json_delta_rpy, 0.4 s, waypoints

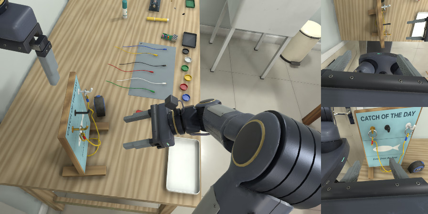R 404 -67 1025, -21 90 -39, 97 22 0, 70. L 359 115 1269, 0 0 -100, 0 -100 0, 110. Camera 124 -135 1589, 56 -1 -83, 15 -98 11

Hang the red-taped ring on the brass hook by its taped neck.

{"right": {"position": {"x": 1.2, "y": -6.3, "z": 3.3}, "rotation": {"roll": -0.5, "pitch": 0.0, "yaw": 0.0}}, "left": {"position": {"x": 0.1, "y": 0.3, "z": 0.0}, "rotation": {"roll": 0.0, "pitch": -0.1, "yaw": 0.0}}}
